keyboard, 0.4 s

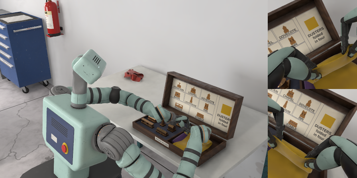R 317 872 1232, -5 89 45, 73 -28 63, 0, tips 12 33 105, 19 42 106, 5 43 106. L 258 873 1299, 43 89 -12, -73 27 -63, 0, tips 14 -31 106, 17 -42 105, 7 -43 107. Base. Camera 953, -1 43 90, 100 3 0

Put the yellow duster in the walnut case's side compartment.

R> a21 f12 s18 i2 l2 L> a21 f11 s18 i2 l2
